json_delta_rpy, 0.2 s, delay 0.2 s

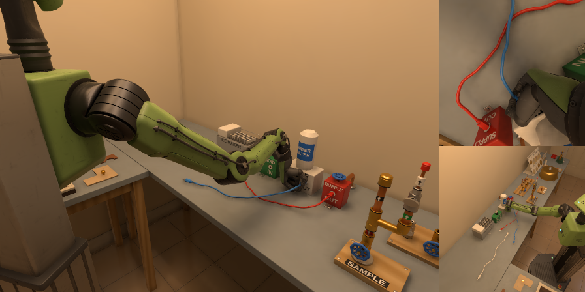R 493 -605 43, -16 -90 -41, 22 37 -90, 0, tips 19 40 102, 20 54 104, 6 45 62, -10 43 55. Base. Camera -376 -498 567, 89 24 -40, 26 -97 0

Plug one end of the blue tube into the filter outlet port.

{"arm": {"position": {"x": -2.4, "y": -0.7, "z": -0.5}, "rotation": {"roll": -0.2, "pitch": 0.5, "yaw": -0.4}}, "base": {"forward": 0.3, "left": 0.0, "turn_left": 0.0}}
